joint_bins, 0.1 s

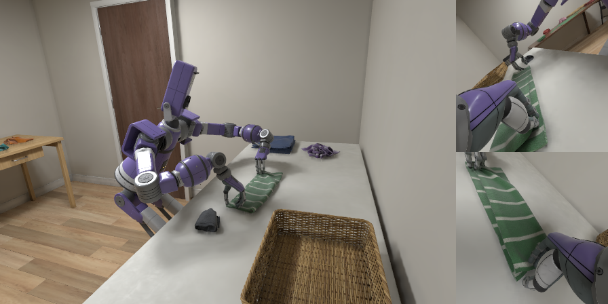R joints 94 56 -59 116 65 -79 29, 502 -185 808, -19 -9 -98, 89 41 -21, 29, tips 15 25 125, 21 69 125, 4 69 125, -13 70 122. L joints 100 58 -68 85 121 -72 -73, 525 211 806, 0 -17 -99, 0 99 -17, 0, tips 15 -37 124, 21 -50 125, 3 -53 126, -13 -47 122. Torso joints 290. Base. Camera 893 -1225 1393, -34 89 -30, 94 34 -5

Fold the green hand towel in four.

128 128 128 128 128 128 128 76 128 128 128 128 128 128 128 128 128 128 128 128 129 128 128 129 128 128 129 0 128 128 128 128 128 128 128 128 128 128 128 128 128 128 128 128
